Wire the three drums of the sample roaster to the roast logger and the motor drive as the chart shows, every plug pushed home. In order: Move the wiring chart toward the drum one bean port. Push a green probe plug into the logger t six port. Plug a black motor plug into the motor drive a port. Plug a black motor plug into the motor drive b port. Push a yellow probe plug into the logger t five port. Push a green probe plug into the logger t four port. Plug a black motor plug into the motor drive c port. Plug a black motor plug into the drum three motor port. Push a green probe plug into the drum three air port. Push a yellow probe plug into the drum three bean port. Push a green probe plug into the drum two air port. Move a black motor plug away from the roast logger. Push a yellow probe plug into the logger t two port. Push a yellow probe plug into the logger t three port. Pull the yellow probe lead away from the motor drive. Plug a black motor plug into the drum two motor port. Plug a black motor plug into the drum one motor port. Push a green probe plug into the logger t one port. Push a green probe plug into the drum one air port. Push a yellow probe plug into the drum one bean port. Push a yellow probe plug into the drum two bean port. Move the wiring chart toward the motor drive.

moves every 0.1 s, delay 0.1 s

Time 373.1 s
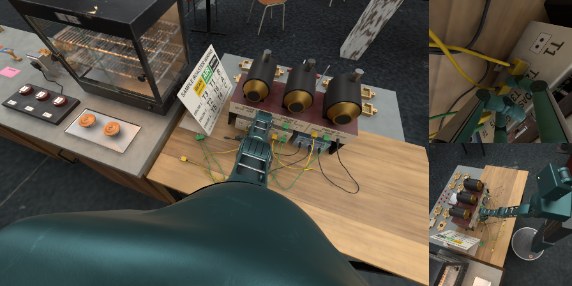C560 R557700377522579558530439573030t500529607i517510650m481511651e529615302 E519560

R500499500
hold
hold
hold
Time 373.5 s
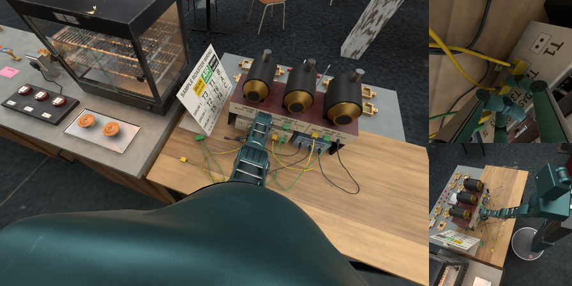C561 R556700376522579558530438573030t500529607i517510651m481511651e527618299 E519560

R501499501i503502499m498501499
Ri508504498m491505499
Rm492504498
Ri508505498m491505499
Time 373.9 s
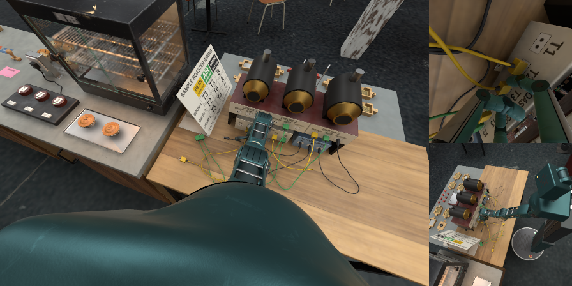C561 R557699376522578558530438572037t500529607i521512649m477513650e527618298 E519560

Ri505503502m497502501
Ri502501503m500500503
Ri499499503m506497503
Ri497498503m508496502
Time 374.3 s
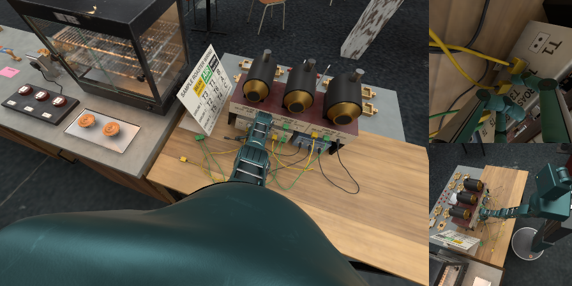C561 R557699376522578558530438572043t500529607i526515651m474515652e527618299 E519560

Ri496497503
Rm499500500
Rm496502500
Ri501501499
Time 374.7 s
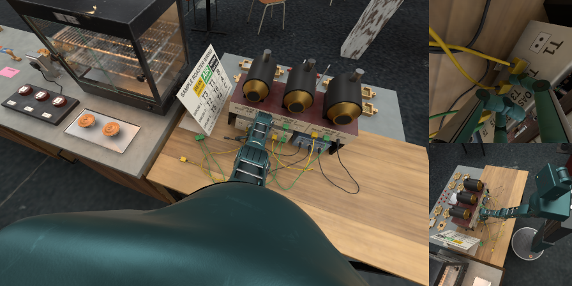C561 R557700376522578558530438573037t500529607i522513654m477513653e527618298 E519560

Ri504502498
R500498499i503502498m497502499
R499496498m496502499
R499495497m498501499
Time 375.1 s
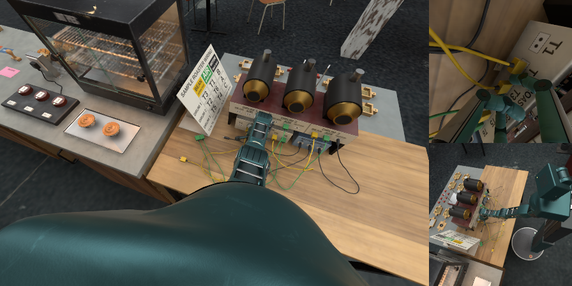C561 R556699376522578558530438573042t500529607i525514652m474515652e527619297 E519560

R499494497m500500501
R498493497500499500500i500500501
R497493497500498500500
R496491497500496500500
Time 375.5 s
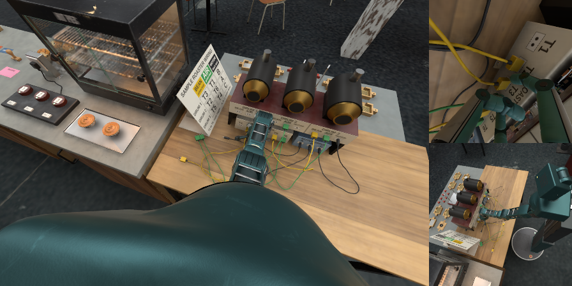C561 R556697375521579558529438573043t500529607i525515652m474515653e526623294 E519560

R494489496500492500500
R490487495501487500500
R486486494501482499500
R484486495501478499500
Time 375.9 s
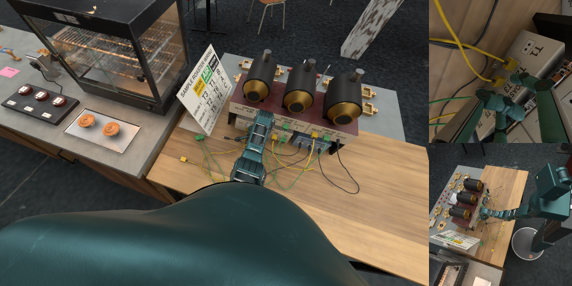C561 R552692373513578561519438576042t500529607i525515653m474515653e524627289 E519560

R483486497501475500500
R482486497501473500500
R481486498502472500500
R480486498502471500500
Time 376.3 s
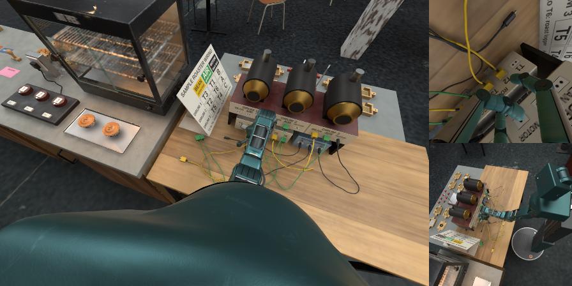C561 R544686371490577563489436576042t500529607i525514653m474515653e523629287 E519560

R480485499501470500500
R479484500501469500500
R479484502501468500500
R479486502501468501500
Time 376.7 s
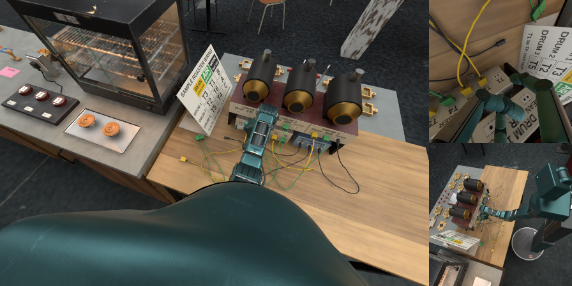C561 R533678371461576552454435561042t500529607i525514653m474515653e524626290 E519560

R480485504501469501500
R482487504501471501500
R485488505501474501500
R488490506500478500500
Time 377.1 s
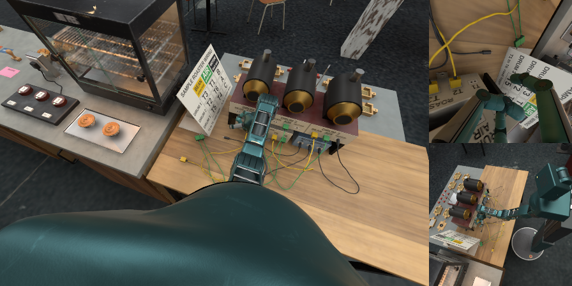C561 R525673372441574532435433536042t500529607i525514653m474515653e525620298 E519560

R491491506500483500500
R493494505500487500500
R496496503500491501500
R498498502500495500500
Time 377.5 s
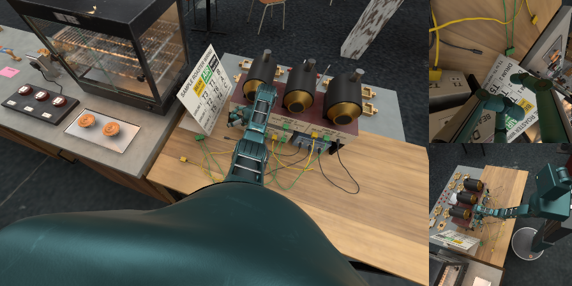C561 R522670373436574520429433522042t500529607i525514653m474515653e526613304 E519560

R499499501500498500500
hold
hold
hold
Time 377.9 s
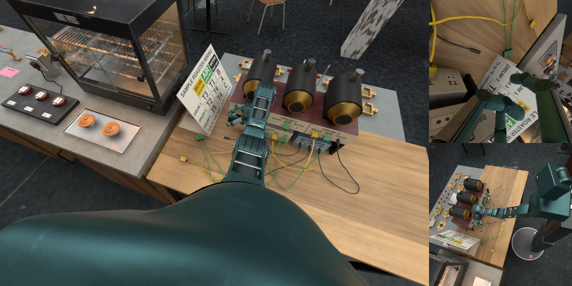C561 R522670374435574518429433520042t500529607i525514653m474515653e526612304 E519560

R500502500
R500507500e500508499
R500514500e500516500
R500521500e500522500
R501526501e500522500
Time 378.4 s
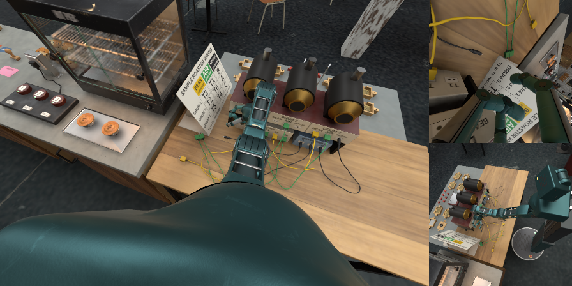C561 R522670374435574518429433520042t500529607i525514653m474515653e526613304 E519560

R501528500e500523500
R500525500e500523499
R500523500e500523499
R500522500e500523500
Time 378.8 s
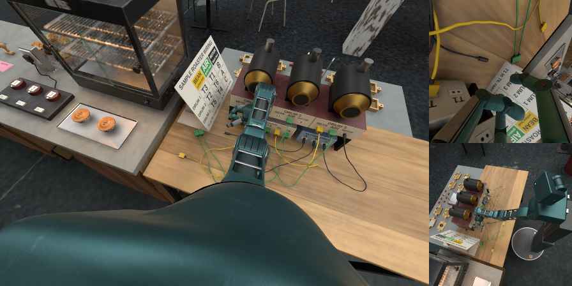C561 R522671374435574518429433520042t500529607i525514653m474515653e526614304 E519560

R500523500e500523500
R500522500e500523499
R500519500e500523499
R500513500e500521499
